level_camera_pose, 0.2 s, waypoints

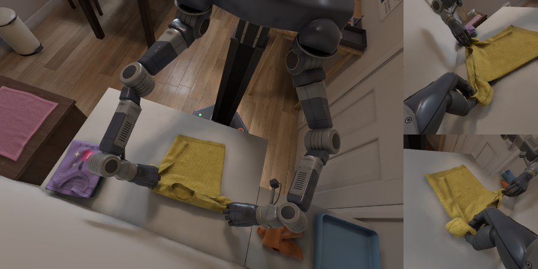R -157 769 153, -12 99 -2, 99 12 0, 0, tips 16 41 123, 21 57 125, 4 56 124, -12 52 122, -28 54 109. L 177 770 29, -10 99 1, 99 10 -9, 0, tips 15 -42 122, 21 -56 125, 4 -57 124, -13 -53 122, -28 -54 109. Base. Camera 1615, 7 91 41, 100 -7 0
R461692288488599498599512500000t500500500i500500500m500500500r500500500l500500500 L544693257490599501599510491000t500500500i500500500m500500500r500500500l500500500 B500500500

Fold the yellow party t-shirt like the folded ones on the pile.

R460695287478597494595523522000t500506498i499496499m500498499 L543695254492600500599508493000t501494498i500505498m500501499l500499500
